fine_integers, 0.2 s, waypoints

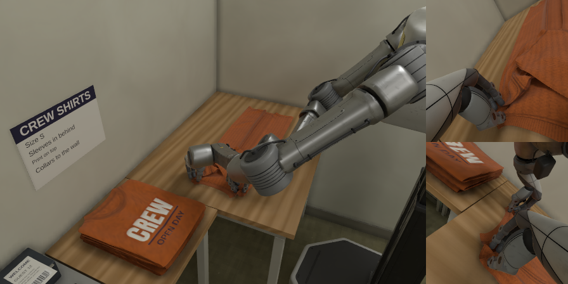R 499 242 19, -4 -1 -100, 97 24 -4, 14, tips 15 30 135, 25 60 136, 7 62 135, -12 60 131. L 673 268 18, 6 -5 -100, -75 65 -8, 10, tips 16 -36 134, 26 -63 136, 6 -63 135, -11 -57 132. Base. Camera 85 1054 854, 45 -69 -56, -84 -54 0
49870,24215,1892,-19284,-24533,518,1448,1514,3030,13502,2535,6039,13568,674,6158,13529,-1157,6028,13132,67316,26845,1826,-12920,28208,-1155,1043,1620,-3636,13422,2553,-6266,13551,637,-6332,13521,-1121,-5664,13182,0,0,0

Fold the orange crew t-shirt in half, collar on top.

50206,24208,1529,-19321,-24529,485,28,1515,3214,13463,2487,5435,13571,675,5666,13527,-1157,5527,13132,67176,26995,1391,-12941,28230,-1143,196,1722,-4044,13421,2439,-5697,13521,636,-5835,13520,-1121,-5156,13179,7,4,1
